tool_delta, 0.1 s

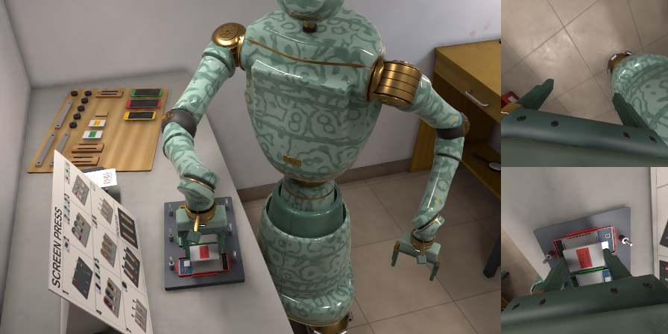R -112 884 813, 0 100 1, -99 0 -14, 67. L 515 1216 1037, 0 100 -1, -87 0 49, 110. Base. Camera 1744, 0 61 79, 100 0 0

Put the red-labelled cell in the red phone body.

R510496521500501500498 L500500500 B500500500
